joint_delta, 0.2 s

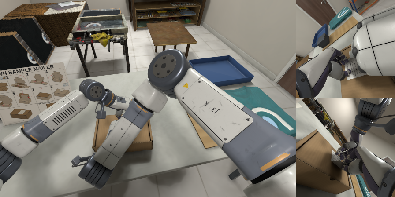R joints 91 -13 -129 105 46 -115 132, 460 6 117, 41 -44 -80, 86 -12 50, 0, tips 15 39 124, 20 49 125, 4 51 125, -12 47 121, -27 49 110. L joints 56 24 -64 88 78 -67 -34, 530 -6 100, 0 0 -100, -8 100 0, 26, tips 15 -27 124, 21 -67 125, 4 -68 125, -12 -68 122, -28 -70 110. Torso joints 728. Base. Head -12 46. Camera 129 -17 641, 68 -14 -72, -21 -98 0

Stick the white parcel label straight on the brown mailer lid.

R500501500500500501500500t502521492i499493497m501494497r500500500l500500500 L492499498493496508491501t500500500i500500500m500500500r500500500l500500500 B500500500
